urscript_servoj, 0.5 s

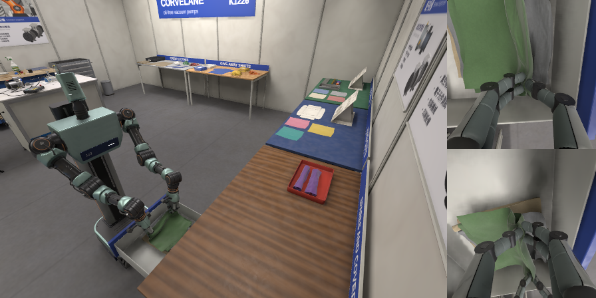R joints 46 -12 51 1 -100 -168, 620 -93 749, -6 15 -99, -100 6 7, 0, tips 0 -6 145, 12 7 146, -12 8 145. L joints 45 -12 53 4 -99 9, 615 74 749, -5 -21 -98, -100 1 5, 0, tips 0 13 144, 12 -1 146, -12 -2 146. Torso joints 617. Base. Camera 1355 -392 1716, -50 68 -55, 81 58 -2
servoj([0.8028, -0.2036, 0.8936, 0.0170, -1.7370, -2.9266]) # right
rq_move(255) # right
set_thumb([0.000, -0.006, 0.145]) # right
set_index([0.012, 0.007, 0.146]) # right
set_middle([-0.012, 0.008, 0.145]) # right
servoj([0.7816, -0.2170, 0.9195, 0.0630, -1.7316, 0.1579]) # left
rq_move(255) # left
set_thumb([0.000, 0.013, 0.144]) # left
set_index([0.012, -0.001, 0.146]) # left
set_middle([-0.012, -0.002, 0.146]) # left
set_torso([0.617])
set_base([0.000, 0.000, 0.0000])

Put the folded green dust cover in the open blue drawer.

servoj([0.8028, -0.2099, 0.8305, -0.0014, -1.7640, -2.9203]) # right
set_thumb([0.000, 0.018, 0.130]) # right
set_index([0.012, -0.013, 0.136]) # right
set_middle([-0.012, -0.009, 0.137]) # right
servoj([0.7831, -0.2255, 0.8561, 0.0430, -1.7625, 0.1627]) # left
set_thumb([0.000, -0.009, 0.132]) # left
set_index([0.012, 0.018, 0.135]) # left
set_middle([-0.012, 0.016, 0.136]) # left
set_base([0.000, 0.000, -0.0001])
